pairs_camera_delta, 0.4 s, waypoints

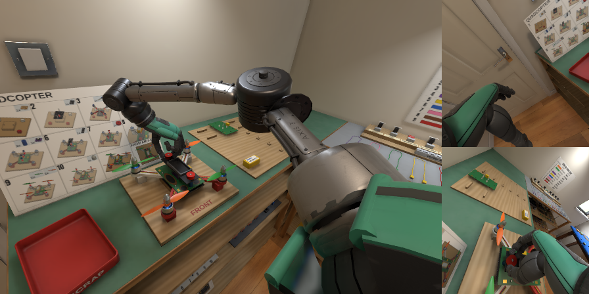R -167 20 582, -10 85 52, 91 -13 39, 20, tips 15 28 124, 24 63 125, 6 64 125, -10 40 66, -21 39 59. L -484 165 58, -11 84 53, 70 44 -56, 96, tips 15 12 123, 21 -106 124, 4 -106 125, -13 -107 122, -28 -104 102. Base. Head -46 26. Camera 1304, 10 -85 -52

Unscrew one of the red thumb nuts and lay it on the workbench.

R: position x=+0 y=+0 z=+0 rotation rx=+0.0 ry=-0.4 rz=+0.0 grip=-17 thumb thumb_x=+1 thumb_y=+9 thumb_z=-2 index index_x=-1 index_y=-6 index_z=-1 middle middle_x=+0 middle_y=-3 middle_z=-2 ring ring_x=+0 ring_y=+0 ring_z=-3 little little_x=+0 little_y=+0 little_z=-3 | L: position x=+0 y=+0 z=-1 rotation rx=-0.3 ry=-0.1 rz=-0.8 | base forward=+0 left=+1 turn_left=+0.0 | head pan=+0.1 tilt=+0.0
